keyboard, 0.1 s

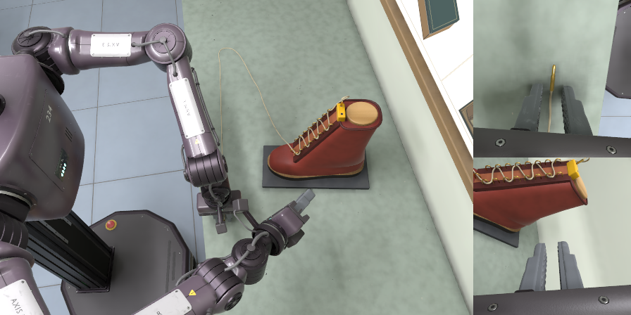R 83 843 393, 59 31 75, 49 -87 -3, 12. L -122 1085 455, 0 100 1, -100 0 -4, 21. Base. Camera 1103, -7 86 51, 100 8 0

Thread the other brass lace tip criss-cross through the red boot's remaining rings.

L> f2 x6
